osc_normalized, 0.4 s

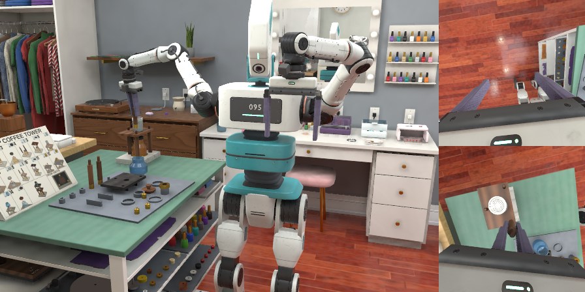R -173 -710 272, -13 5 -99, 37 93 0, 21. L 497 195 375, 0 0 -100, 0 -100 0, 128. Base. Camera 1695 383 654, -92 -31 -25, -32 95 0

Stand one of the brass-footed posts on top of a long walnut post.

[-0.002, 0.005, -0.083, 0.000, 0.000, 0.000, 0.83, 0.000, 0.000, 0.000, 0.000, 0.000, 0.000, -1.00, 0.000, 0.000, 0.000]
